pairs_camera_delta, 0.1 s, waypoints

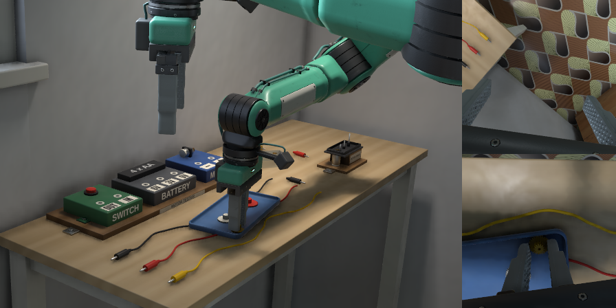R 12 127 1363, -5 95 31, -39 27 -88, 20. L -74 -54 909, -5 95 32, -2 31 -95, 110. Base. Camera 572, 5 -95 -31

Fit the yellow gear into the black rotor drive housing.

R: position x=-1 y=+12 z=+5 rotation rx=+0.4 ry=+0.0 rz=-0.1 | L: position x=+0 y=+0 z=+0 rotation rx=+0.0 ry=+0.0 rz=+0.0 | base forward=+0 left=+1 turn_left=+0.0
